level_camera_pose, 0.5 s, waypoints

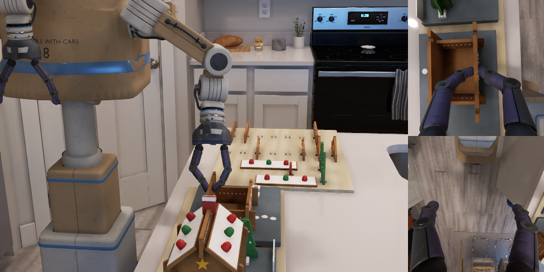R -440 314 1310, 0 100 0, 99 0 -13, 126, tips 0 -74 146, 0 74 147. L 6 501 1186, -4 88 -47, -99 2 13, 2, tips 0 10 145, 0 -9 146. Base. Camera 604, -1 30 95, 100 2 0
R390578578500600500599500487126t500500500i500500500 L502625546496588453401502513002t500500500i500500500 B500500500

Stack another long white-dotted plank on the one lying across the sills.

L501629546496588453401502513000t500493497i500511495
